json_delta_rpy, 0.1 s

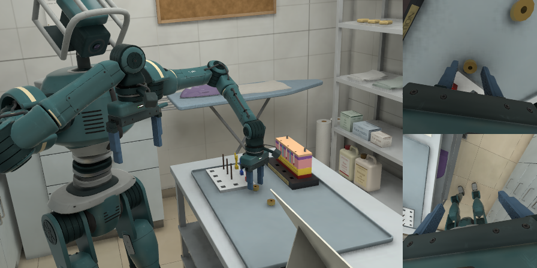R 396 -128 1229, 0 0 -100, 0 -100 0, 110. L 322 447 882, 0 0 -100, -7 -100 0, 47. Base. Camera 1110 -698 1573, -63 70 -33, 75 65 -6

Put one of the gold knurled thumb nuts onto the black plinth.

{"left": {"position": {"x": -0.1, "y": 0.1, "z": -3.5}}}
